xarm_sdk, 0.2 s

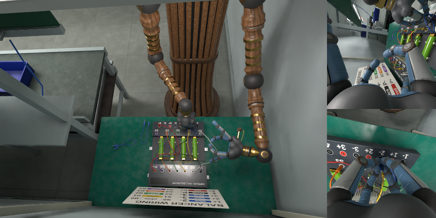R 468 -56 70, 11 3 -99, 57 82 9, 5, tips 0 -15 179, 11 -3 182, -1 10 180, -13 2 179. L 652 75 303, -27 -94 -20, -78 33 -53, 21, tips 0 20 163, 146 0 157, 0 -20 163, -143 0 160. Base. Camera 934 -63 1466, -39 -11 -92, -4 99 -10
right.set_servo_cartesian([467.7, -55.6, 70.2, 175.1, 4.1, 144.8])
right.set_gripper_position(22)
right.move_thumb(0.0, -15.1, 178.6)
right.move_index(11.5, -3.4, 181.7)
right.move_middle(-0.6, 9.5, 179.7)
right.move_ring(-12.7, 2.2, 178.7)
left.set_servo_cartesian([652.5, 74.8, 303.3, -110.3, -55.3, -178.9])
left.set_gripper_position(93)
left.move_thumb(0.0, 20.5, 162.9)
left.move_index(146.2, -0.2, 157.4)
left.move_middle(0.3, -20.4, 162.8)
left.move_ring(-142.9, -0.2, 160.4)
base.move(0.0, 0.0, 0.0)

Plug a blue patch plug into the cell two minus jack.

right.set_servo_cartesian([468.2, -56.0, 60.6, 175.2, 4.1, 144.8])
right.set_gripper_position(1)
right.move_thumb(0.0, 7.4, 164.0)
right.move_index(-28.4, -0.4, 151.7)
right.move_middle(0.3, -26.5, 152.7)
right.move_ring(19.9, 0.5, 155.1)
left.set_servo_cartesian([652.8, 74.7, 303.2, -110.3, -55.4, -178.9])
left.move_thumb(0.0, 20.3, 162.8)
left.move_index(146.2, -0.2, 157.3)
left.move_middle(0.3, -20.7, 162.8)
left.move_ring(-146.7, -0.2, 156.8)
